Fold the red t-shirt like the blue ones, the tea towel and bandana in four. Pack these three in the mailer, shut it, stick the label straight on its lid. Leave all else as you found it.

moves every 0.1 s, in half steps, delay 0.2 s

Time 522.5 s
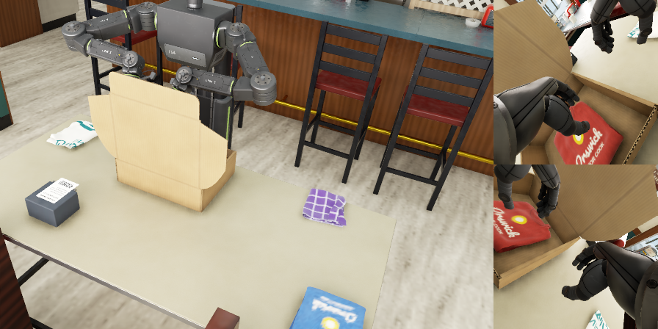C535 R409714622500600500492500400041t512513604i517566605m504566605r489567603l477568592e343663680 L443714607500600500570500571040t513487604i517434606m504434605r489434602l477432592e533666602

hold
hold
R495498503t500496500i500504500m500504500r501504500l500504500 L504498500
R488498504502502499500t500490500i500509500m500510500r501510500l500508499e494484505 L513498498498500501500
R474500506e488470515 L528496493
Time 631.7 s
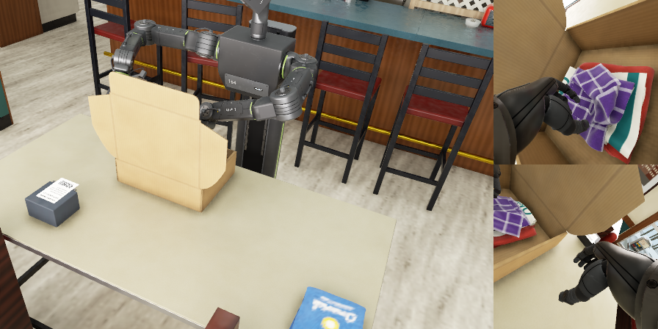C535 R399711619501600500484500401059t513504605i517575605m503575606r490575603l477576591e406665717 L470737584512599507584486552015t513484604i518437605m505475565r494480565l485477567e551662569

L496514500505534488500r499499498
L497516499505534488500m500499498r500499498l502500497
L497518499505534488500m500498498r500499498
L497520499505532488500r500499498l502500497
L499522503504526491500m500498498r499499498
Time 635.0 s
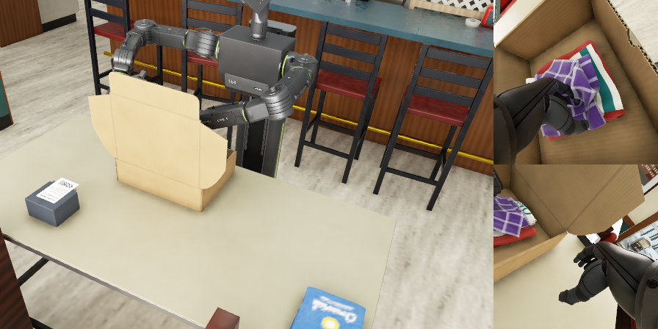C535 R399712619501600500484500401059t513504605i517575605m503575606r490575603l477576591e406665717 L474744585544590495589456490020t513484604i518437605m504466553r492468550l483470548e543663572

L508496494496524488500
L506496495497520490500
L504496495498516492500
hold
hold
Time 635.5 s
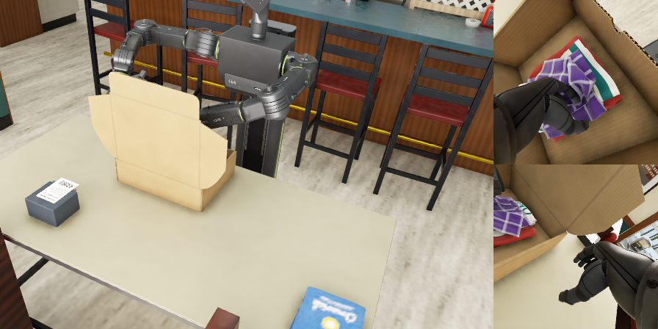C535 R399711619501600500484500401059t513504605i517575605m503575606r490575603l477576591e406665717 L475743583549586486583449478020t513484604i518437605m504466553r492468550l482469546e540664573

hold
hold
L503500501500502500500
L502500499500504500500
L500500496501510502500
L497500490501514502500
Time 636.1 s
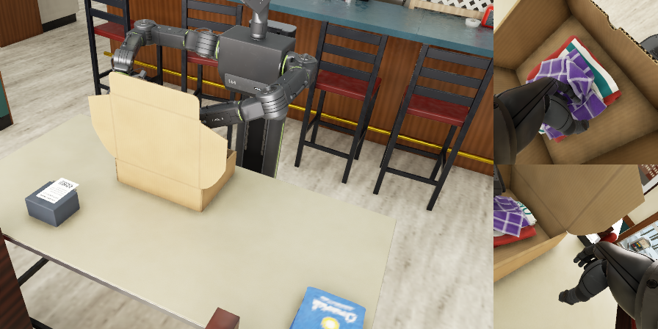C535 R399711619501600500484500401059t513504605i517575605m503575606r490575603l477576591e406665717 L475743583551585484581447474020t513484604i518437605m504466553r492468550l482469546e539664573

L495500487500518504500
L495500485500520504500
L495500485501520506500
L495500485503520505500
L494500483503516505500
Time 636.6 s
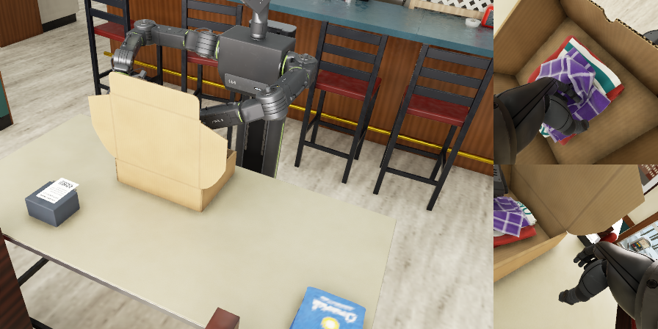C535 R399711619501600500484500401059t513504605i517575605m503575606r490575603l477576591e406665717 L474743580547586479578448465020t513484604i518437605m504466553r492468550l482469546e540665573

L495500482503514505500
L495500482503510505500
L497500481503510505500
L497500481503508505500
L497500481503508505500
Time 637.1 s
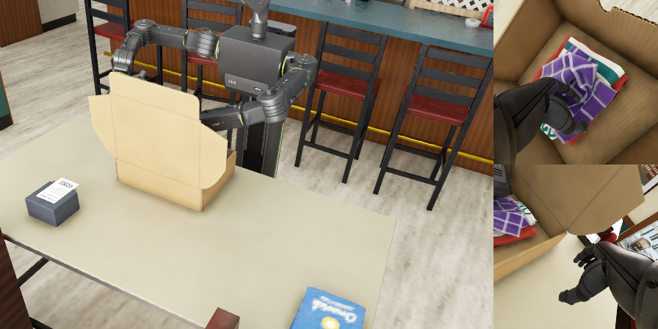C535 R399712619501600500484500401059t513504605i517575605m503575606r490575603l477576591e406665717 L472744576542588476576452456020t513484604i518437605m504466553r492468550l482469546e540667573

L498500483503508505500
L499498485502508504500
L499498489502506504500
L501498493
hold
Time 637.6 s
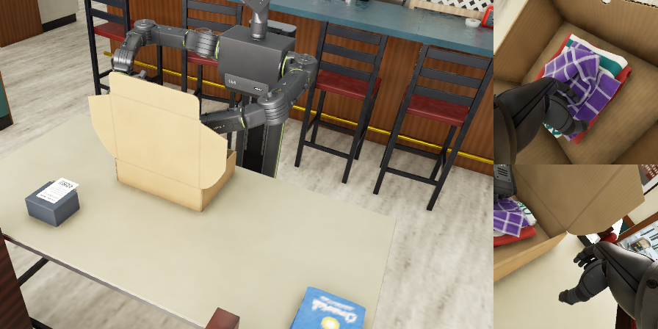C535 R399711619501600500484500401059t513504605i517575605m503575606r490575603l477576591e406665717 L471744573538589476575455451020t513484604i518437605m504466553r492468550l482469546e541669573

L502498499
hold
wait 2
L499500503m500502504r500502504l501501503
L497502504t500496500i500504500m500499532r500503530l503503523
L496504506m499481551r497482552l497490542
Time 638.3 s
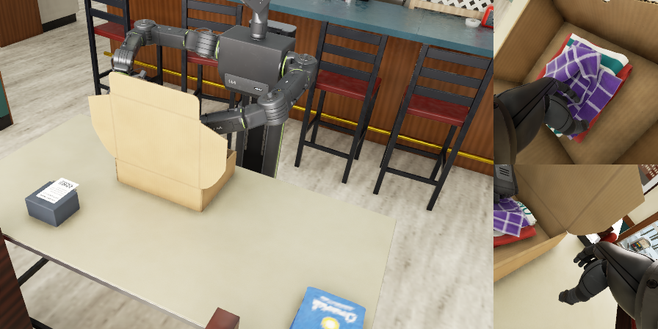C535 R399712619501600500484500401059t513504605i517575605m503575606r490575603l477576591e406665717 L471744572537590476575456450020t513484604i518437605m504466554r492468550l482469546e541669573

L496504506t500496500i500504500m499479544l493482541
L496504506t500496500i500504500m499481523r497480525
L496502505i500504500m500496505r499496505l495493507
L496502505t500497500i500504500m500502501r500504501l499503501
L496502506t500496500i500504500m500504500r500505500l500505500
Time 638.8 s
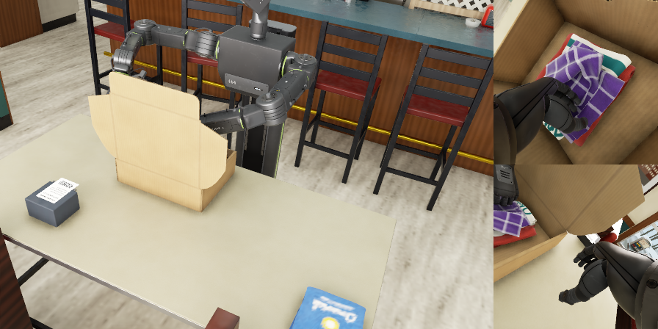C535 R399711619501600500484500401059t513504605i517575605m503575606r490575603l477576591e406665717 L470745573537590476575456450020t513479604i518443605m504450605r489453602l477454592e540670574

L496502506t500495500i500504500m500504500r500505500l501504500
L496502506t500495500i500504500m500504500r500506500
Lt500495500i500504500m500504500l500501500e487496505
L497500504t500495500i500504500m500504500
L499500503t500495500i500505500m500504500
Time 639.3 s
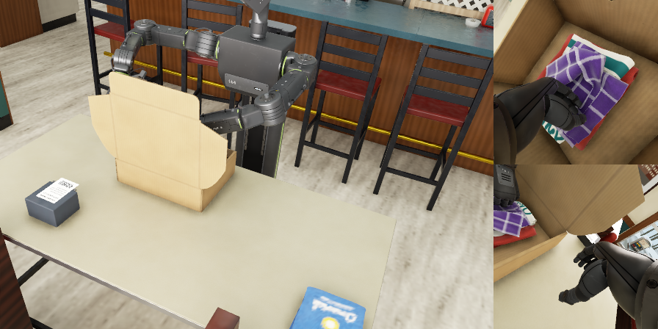C535 R399711619501600500484500401059t513504605i517575605m503575606r490575603l477576591e406665717 L469745574537590476575456450009t513474604i518449605m504455605r489460603l477460592e539671574

Lt500495500i500505500m500504500
Lt500496500i500505500m500504500
Lt500496500i500505500
Lt500495500i500506499
Li500506499
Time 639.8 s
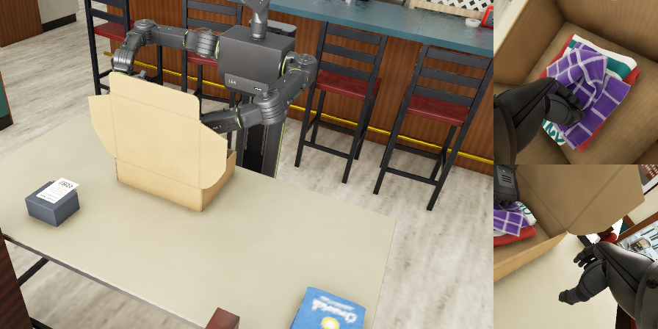C535 R399712619501600500484500401059t513504605i517575605m503575606r490575603l477576591e406665717 L468746574537590476575456450000t513468604i518454606m504461605r489462602l477460592e537670575

Lt500493500i499507498
Lt500492499
Lt500491497i499505498m500502499
Lt502482494i499510496m500504498
Lt503474490i498514494m501506497
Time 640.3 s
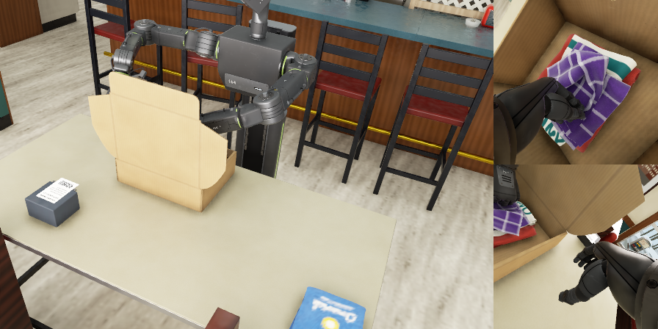C535 R399711619501600500484500401059t513504605i517575605m503575606r490575603l477576591e406665717 L468746574537590476575456450000t512467606i518456606m504461606r489462602l477460592e537670575

Lt503472489i498515494m501506497
hold
Li497509496m499507496
L503496501501500502500
L504496500502500504500
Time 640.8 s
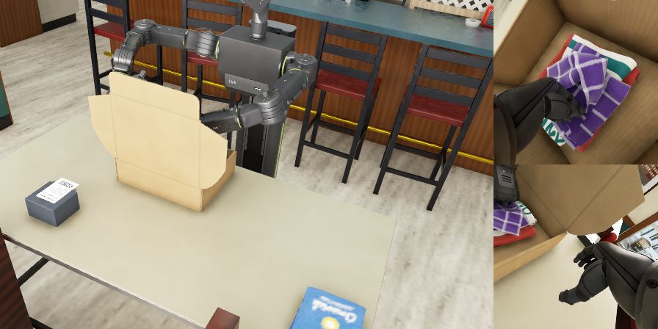C535 R399711619501600500484500401059t513504605i517575605m503575606r490575603l477576591e406665717 L468746574537590476575456450000t511462605i517462604m505460606r489462602l477460592e537670575

L507492501504498507500i498510495
L509490500506496512500
L511486499510494515500
L513484498512492519500
L516484496513490520500t505480491
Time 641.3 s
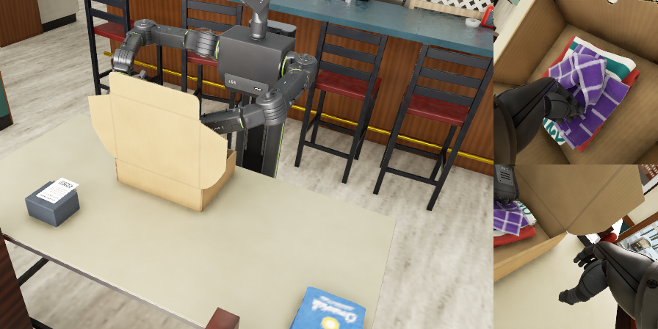C535 R399712619501600500484500401059t513504605i517575605m503575606r490575603l477576591e406665717 L468745574533592478577460450000t510459604i517462604m502460606r489462602l477460592e540670573

L519486497514490522500
L519488497511490521500
L516490496510492520500
L514492497508494516500
L511494499507496510500
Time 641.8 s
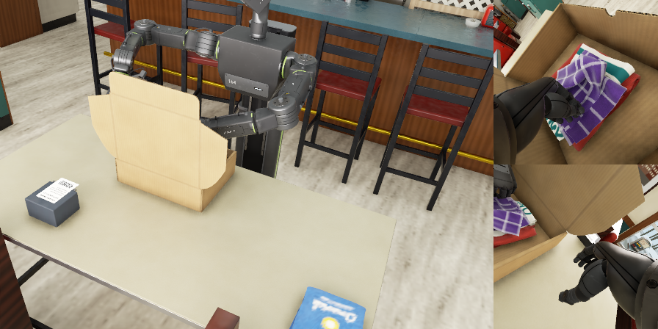C535 R399711619501600500484500401059t512504605i517575605m503575606r490575603l477576591e406665717 L471742573520597488585477453000t510459604i517462604m502460606r489462602l477460592e552671569

Lt503504501i501497501m502498499r500496500l500496500
L504498500502498504500
hold
Lt502501499i500499500m500501499
L503500501500500500500t501502499
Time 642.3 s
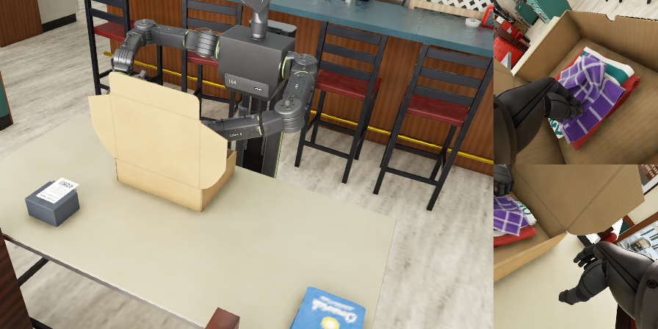C535 R399712619501600500484500401059t513504605i517575605m503575606r490575603l477576591e406665717 L472742573516598492587482454000t510460604i518460605m503457606r489459602l477457592e555672568

Li501499501
Lt501500500i501499501
Lt501500500m500501500
L501496502t501504501i501495502m499497501r500496500l500497500
L499496503t500513501i502488502m500490501r500493500l500494500
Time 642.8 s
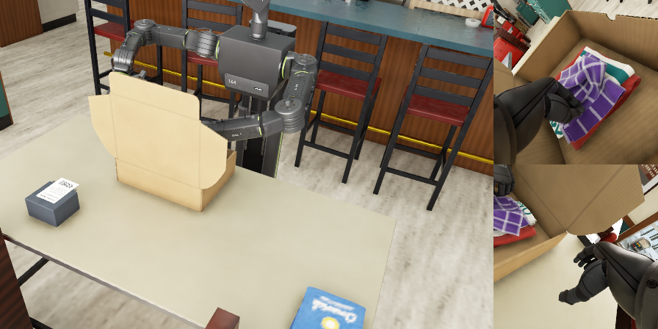C535 R399712619501600500484500401059t513504605i517575605m503575606r490575603l477576591e406665717 L472742573516598492587482454000t510460603i519461605m502457606r489458602l477456592e555672568

L496494506501498502500t500519501i501482502m500486501r500489500l500487500
L493492508502496504500t500517501i502484502m500488500r501492499
L490490512502494504500t500510500i500488500m501493499r500491500
L489490514502494504500t501504500i499496499l501496500
L490492516503494505500t501501500
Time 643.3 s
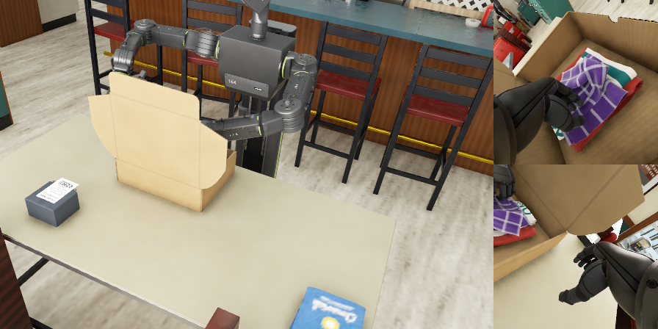C535 R399712619501600500484500401059t513504605i517575605m503575606r490575603l477576591e406665717 L471741574515599493588484455022t510478604i521443607m502443606r490447602l476443592e555672569

L491496518503492505500
L495498521504492507500t501499501i499501499
L497502521504490507500
L500508518504492507500t501499501i499501499m500501500e506502499
L501514515502492508500
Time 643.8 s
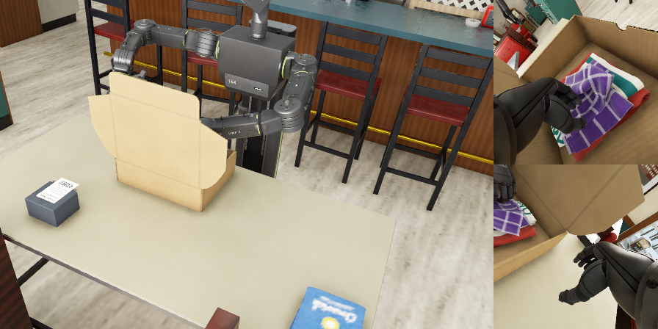C535 R399712619501600500484500401059t513504605i517575605m503575606r490575603l477576591e406665717 L468740578511599495591488460023t511479604i519443606m503443606r489443602l477442592e555672568

L501518511
L499520507t501500500
L500518504
L501516502
L501514502
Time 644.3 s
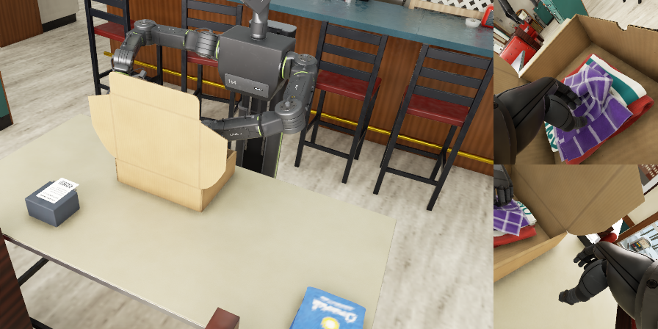C535 R399711619501600500484500401059t513504605i517575605m503575606r490575603l477576591e406665717 L468743580508600496592491463022t512478605i518444605m503443605r489443602l477442592e556673568

hold
hold
hold
L503500501
hold
hold
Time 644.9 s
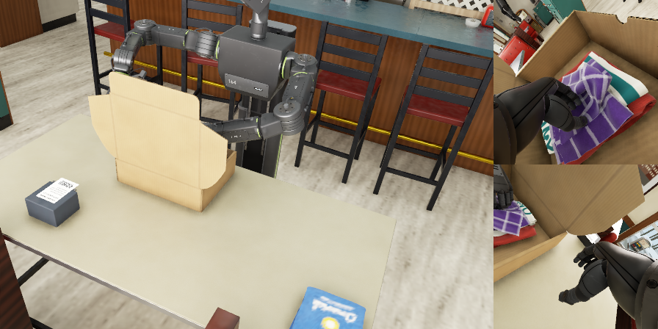C535 R399711619501600500484500401059t513504605i517575605m503575606r490575603l477576591e406665717 L468746580508600496592491463022t513478605i518444605m503443605r489443602l477442592e555675569

L507498501501500502500t500494500i500505500m500506500r500505500l500505500
L511498499502500504500
L514500497503500505500t500494500m500506500r500506500l500505500
L513500495503500505500t500494500i500505500m500506500r500506500l500506500
L512500496t500495500i500505500m500506500r500506500l500506500
L512498496502500504500t500495500i500505500m500506500r500506500l500506500
L511498499502500504500t500494500i500505500m500506500r500506500l500506499
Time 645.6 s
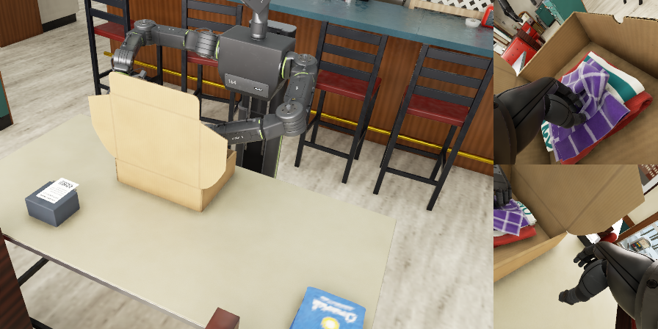C535 R399711619501600500484500401059t513504605i517575605m503575606r490575603l477576591e406665717 L469746579506600497593493463009t513472605i518449605m503450606r489449602l477447592e557676569

L509500500502500504500t500494500i500505500m500506500r500506500l500506499
L507500501t500494500i500505500m500506500r500506500l500506500
Lt500492499i500507499r500505500l500505500
Lt500494499i499508498
Lt501485496i499508497m501507497
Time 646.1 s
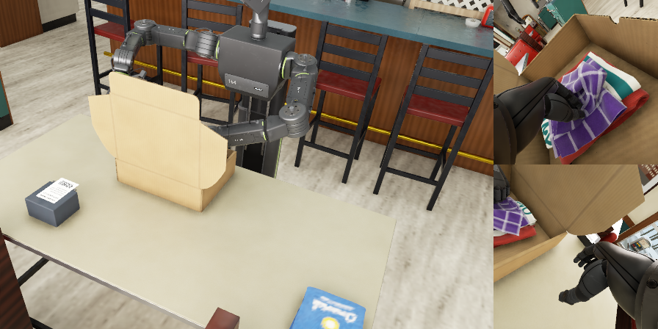C535 R399711619501600500484500401059t513504605i517575605m503575606r490575603l477576591e406665717 L470746579504600499593496463000t513467606i518454606m503457607r489458603l477457592e560677568

Lt502477492i498512495m502509495
Lt503470488i498514494m502510494
hold
hold
hold
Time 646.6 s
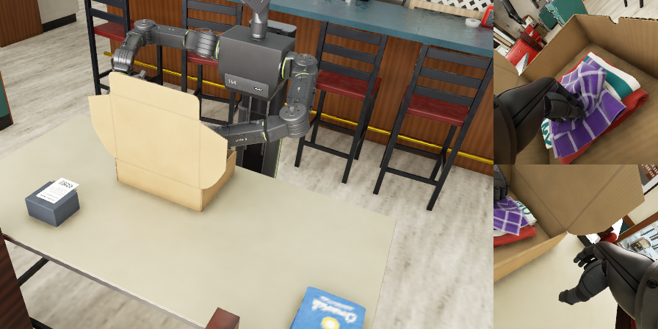C535 R399712619501600500484500401059t513504605i517575605m503575606r490575603l477576591e406665717 L471746579504600499593496463000t512465606i518458605m505458607r489462603l477460592e560677568

L503498501
L504496500499500503500
L506492499500500504500
L508488498501500506500
L510484497504500507500
L513482498505500509500
L514482497505500511500
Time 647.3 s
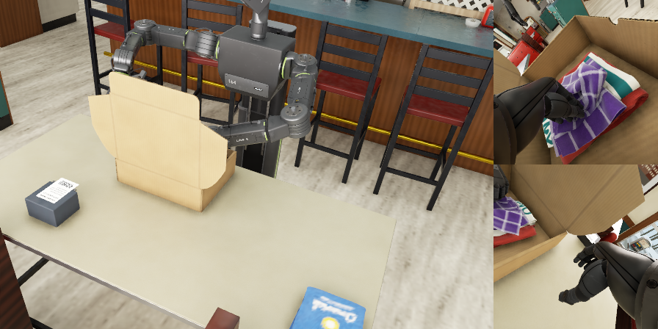C535 R399712619501600500484500401059t513504605i517575605m503575606r490575603l477576591e406665717 L471745578502600499593498463000t512465606i518458605m505458607r489462603l477460592e561677568

L516484496505500513500
L518488495505500513500
L516490496504500512500
L514492497505500509500
hold
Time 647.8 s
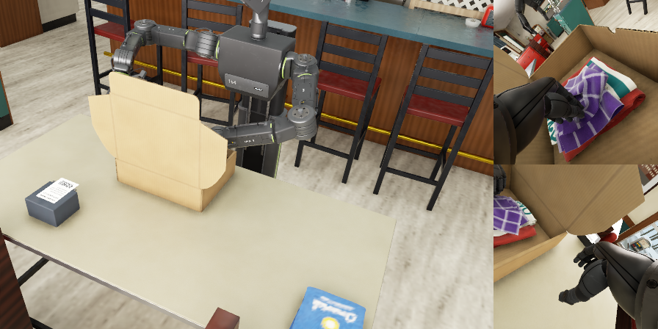C535 R399711619501600500484500401059t513504605i517575605m503575606r490575603l477576591e406665717 L473742578495600502593506463000t512465606i518458605m506458607r489462603l477460592e567678568

L506496499502500504500
hold
hold
hold
L505500502498502501500
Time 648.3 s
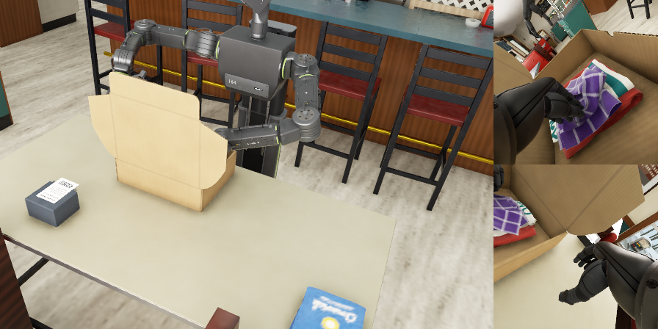C535 R399712619501600500484500401059t513504605i517575605m503575606r490575603l477576591e406665717 L474741577491599504592510463000t512465606i518458605m505458607r489462603l477460592e571679568

L505500502496504502500
L510500502495510503500
L513498500491514505500
L516498501489520505500
L520498499488524506500e513502500
L521502501486526507500e513500500
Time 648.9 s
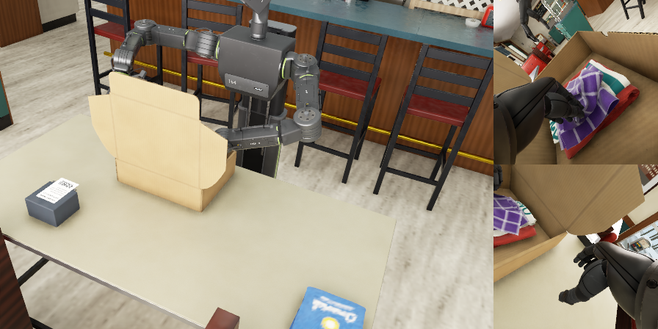C535 R399712619501600500484500401059t513504605i517575605m503575606r490575603l477576591e406665717 L476741577489599501590510457000t512465606i518458605m505458607r489462603l477460592e571679568

L521504501486528507500e512504501
L519506502488526506500
L518508500489522505500
L513508500493516504500
L509506500494510501500
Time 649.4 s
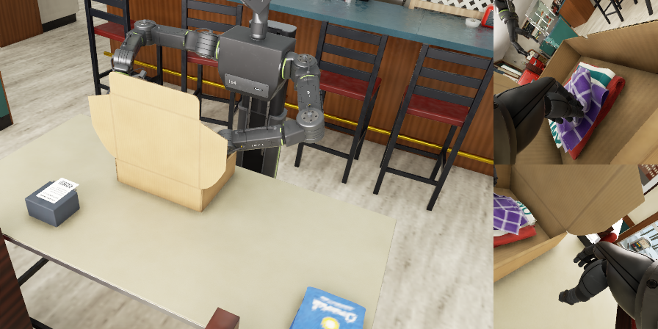C535 R399712619501600500484500401059t513504605i517575605m503575606r490575603l477576591e406665717 L479742577483598494579510440000t511464605i518459605m506456608r489462603l477460592e575680568

hold
hold
L503498501
hold
hold
hold
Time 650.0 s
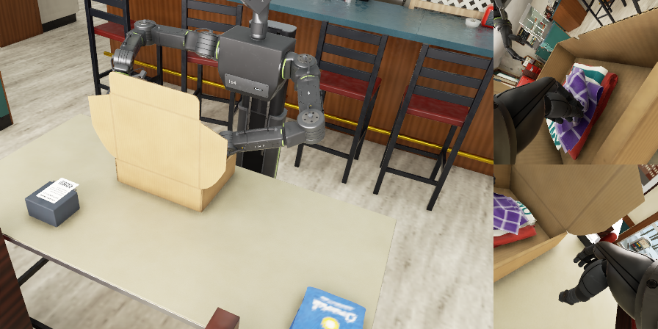C535 R399712619501600500484500401059t513504605i517575605m503575606r490575603l477576591e406665717 L480743577483598492577508436000t511464605i518459605m506456608r489462603l477460592e575681568

hold
L503500501499502503500
L504500500497504504500
L504504500495506503500
L505506497491508505500
L504508495489512505500
L506510495488514506500
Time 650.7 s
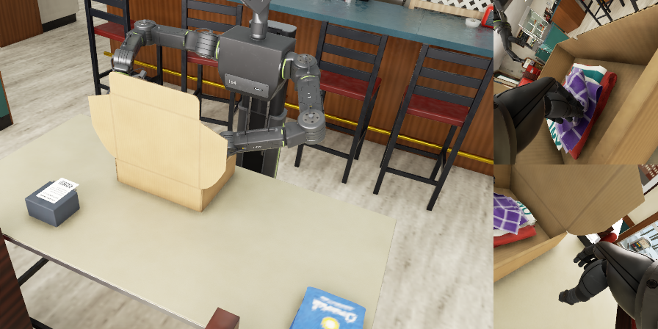C535 R399711619501600500484500401059t513504605i517575605m503575606r490575603l477576591e406665717 L480743576481598491575508435000t511464605i518459605m506456608r489462603l477460592e575681568

L506510495489514505500
L504508495493512504500
L503506496495510503500
L501504497
hold
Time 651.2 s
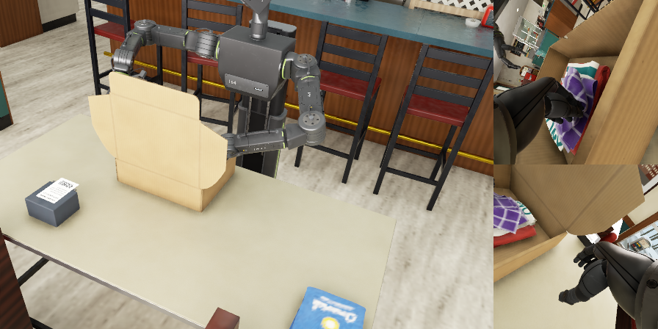C535 R399711619501600500484500401059t513504605i517575605m503575606r490575603l477576591e406665717 L480745575477596486569506428000t511463605i518460605m506456608r489462603l477460592e576683569

L502500499498502501500
hold
hold
hold
Lt500503500i500496501m499502498r501500499l501499500
Lm499509495r502508495l505505497
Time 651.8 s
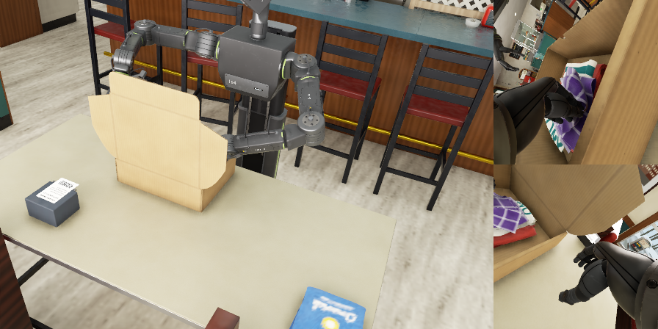C535 R399711619501600500484500401059t513504605i517575605m503575606r490575603l477576591e406665717 L480746574476596485567505426000t511463605i518460605m506456608r489462603l477460592e575684569

Lm499509496
Lt500503500i500496501m499508496r502508495l505505497
Lt500503499i500496501m499508495r503507495l504505496
Lt499503499i500496501m499508495r502507495l504505496
Lt499504499i500496501m500508495r501506495l503505496
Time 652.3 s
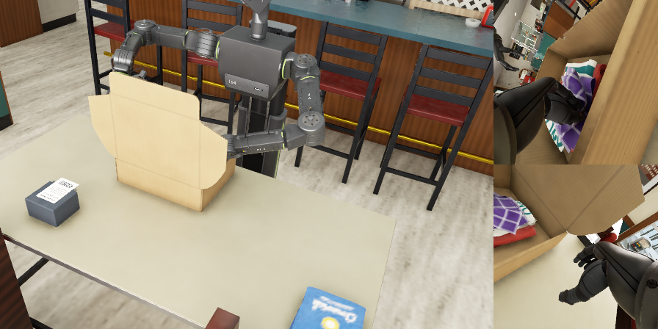C535 R399711619501600500484500401059t513504605i517575605m503575606r490575603l477576591e406665717 L480746574476596485567505426001t511471606i518454607m505460606r492471596l482466588e575684569

Lt498507499i500496500m500508494r500504496l503504497
Lt498509499i500496500m501508494l502502497
Lt497510499i500496500m502507494r500502497l502502498
Lt498508499i500501499m501507494l502501498
Li500503499m500505495r500501498l502502498
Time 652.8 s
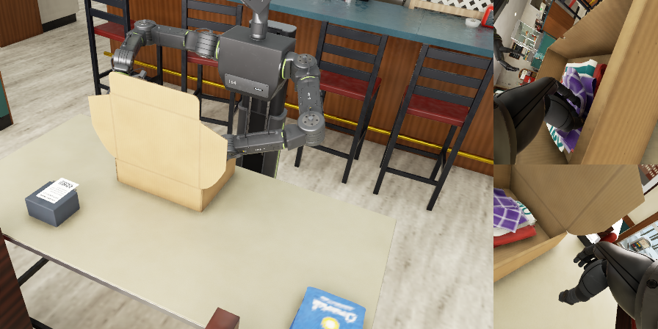C535 R399711619501600500484500401059t513504605i517575605m503575606r490575603l477576591e406665717 L480746574476596485567505426010t509482605i518448607m505470598r493477591l484472583e575684569

Li500504499m500503496r500501498l502501498
Li500503499m499502497r500501498l502501498
Lm499501497r500501498
Lm499501497r500501498l502501498
Lm500501497r500500498l502501498
Lm500501497r500500498l502501498
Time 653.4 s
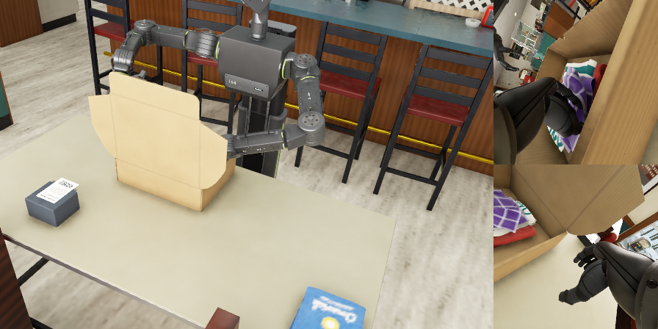C535 R399711619501600500484500401059t513504605i517575605m503575606r490575603l477576591e406665717 L480746574476596485567505426010t508487604i518453605m504476590r493480586l484474580e575684569

L503496501501500497500m500501497r500500498l502501498
L503490501503498496500m500501497r500501497l502501498
L502480499504496494500m500501497l503501498
L500468500505494488500m500501497r500501497l503500498
L497456499510492484500m500501497l502500498
L493448499511490481500t500499500m500500497r500500498l502500498
L488446499512488480500r500500498l502500498e469458491
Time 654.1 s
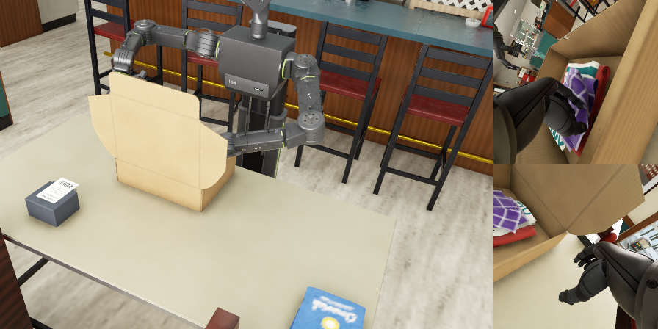C535 R399711619501600500484500401059t513504605i517575605m503575606r490575603l477576591e406665717 L480743574481597487569504427009t508487604i518453605m504478585r493481582l485475577e574681568

L484450499511490481500m500500497r500500498l503501497
L484460499511492486500m500500497r500500497
L488470499506494490500l503501497
L494482501m500500497r500500497
L498490501501498497500m500500497r500500497l502500498
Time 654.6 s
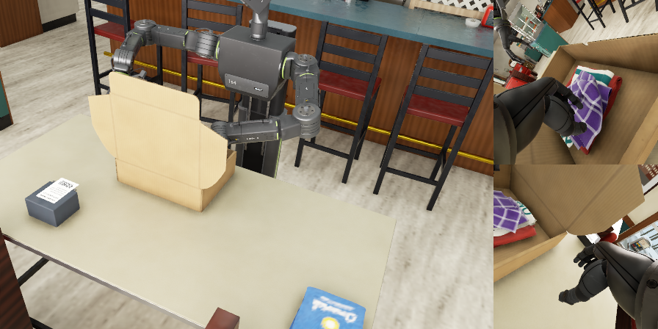C535 R399711619501600500484500401059t513504605i517575605m503575606r490575603l477576591e406665717 L478734574493599493573500432008t508486604i518453605m504478581r493481578l485476575e569675567

Ll502500498
Lm500500497r500500497l502500498
Lm500500497l503500497
Lr500500497
L501498502t505495501i500488500m500484519r497485517l497485514
L496494505500502500500t505500500i500483500m499462529r495456529l492461522
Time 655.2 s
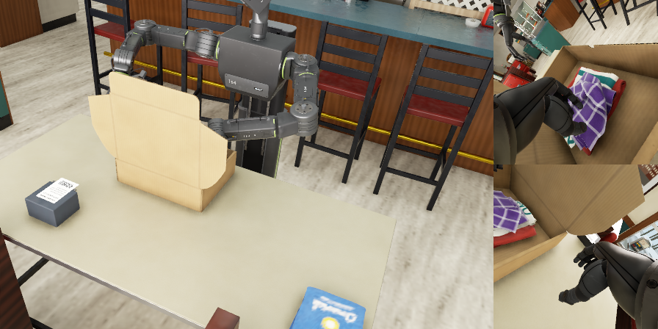C535 R399711619501600500484500401059t513504605i517575605m503575606r490575603l477576591e406665717 L477732574496600495575500433008t508486604i518453605m504478575r494481573l485477571e567673567

L486490507501502497500t504502500i500483500r494459526l492463519
L471482513499504494500m499475512r497467513
L454476519500506491500i500496500m500485504l500486500
L438474527501508488500m500492502r501494501l500491500
L427476533500510487500
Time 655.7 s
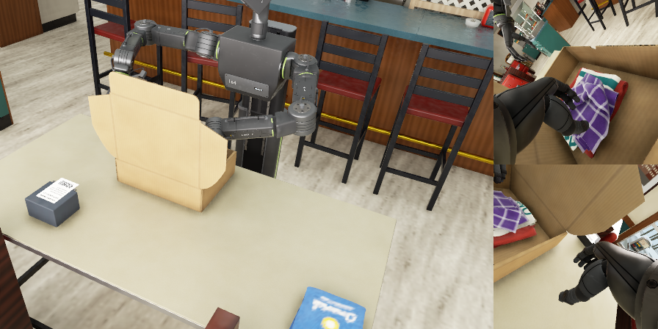C535 R399711619501600500484500401059t513504605i517575605m503575606r490575603l477576591e406665717 L474730575497600495574498432036t512487604i518435605m503441604r489438602l477440592e562672567

L422486535498510487500e393484528
L419494539495512489500
L421506543494514492500
L423512543493514495500
L432518543494512496500
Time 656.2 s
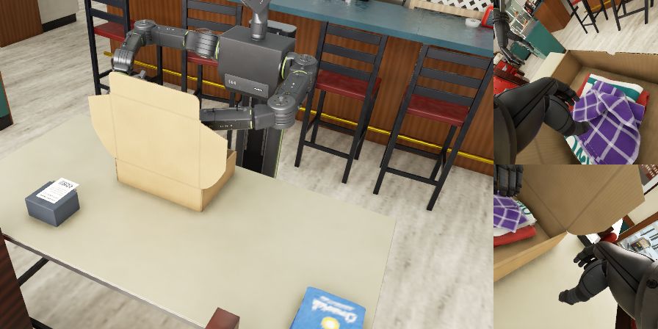C535 R398712619501600500484500401059t513504605i517575605m503575606r490575603l477576591e406665717 L461727581505600495569492428040t512487604i518434605m503435605r489435602l477432592e546670571

L443520538494510496500e429526550
L459518530495508498500
L474514520
hold
L498504505498502501500
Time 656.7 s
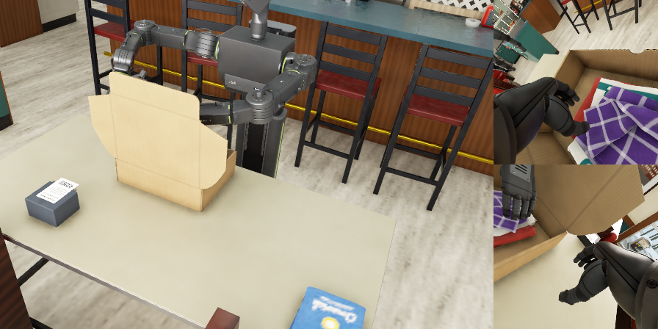C535 R398711619501600500484500401059t513504605i517575605m503575606r490575603l477576591e406665717 L447731589509599490562487423040t512487604i518434605m503435605r489434602l477432592e528674581

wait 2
L503498501
hold
L504498500
L508498498 B500498500
L512498496 B500495500
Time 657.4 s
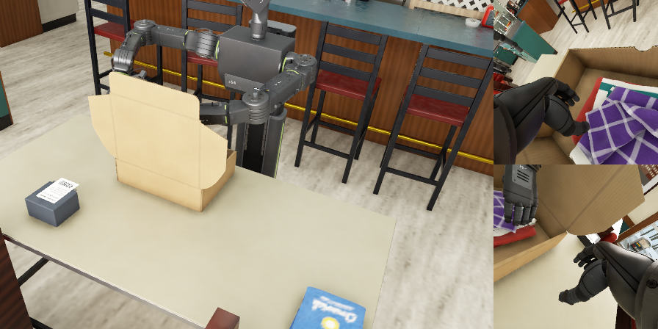C535 R399712619501600500484500401059t513504605i517575605m503575606r490575603l477576591e406665717 L446732590509599489561486422040t512487604i518434605m503435605r489434602l477432592e527674582

L516498496 B500493500
L518498495 B500492500
L525498492 B500490501
L530498489 B500488501
L532498488 B500486501
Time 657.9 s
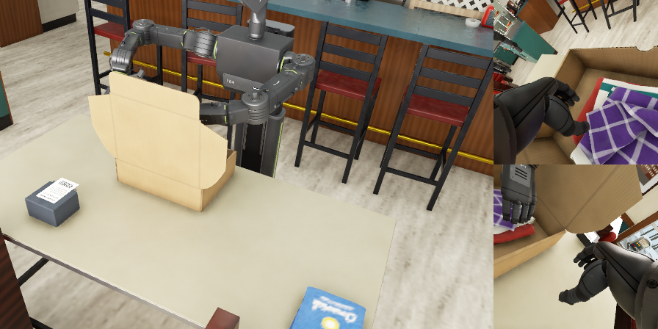C535 R396712620501600500484500401059t513504605i517575605m503575606r490575603l477576591e403665718 L445732590509599489561486422040t512487604i518434605m503435605r489434602l477432592e527674581

L534498487 B500485500
L537500485 B500484500
L540500486 B500484500
L544500484 B500483501
L544498484 B500483501
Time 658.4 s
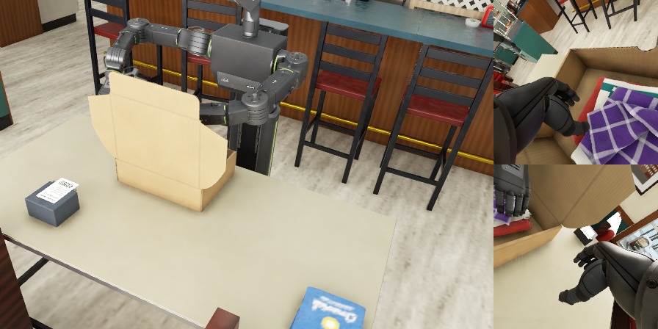C535 R389712623501600500484500401059t513504605i517575605m503575606r490575603l477576591e396665721 L445732590508599489561486422040t512487604i518434605m503435605r489434602l477432592e526674580

L542498485e534492483 B500483501
L540498486 B500484500
L539498485 B500484500
L538498487 B501485501
L536500486 B501486501
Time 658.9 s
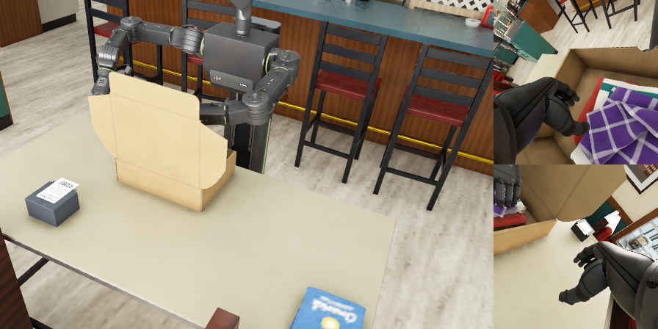C535 R382712626501600500484500401059t513504605i517575605m503575606r490575603l477576591e390665723 L445732590508599489561486422040t512487604i518434605m503435605r489434602l477432592e527674580

L534500487 B500487500
L530500489 B500489500
L526498494 B500491501
L521498494 B500492500
L517498494 B500494500
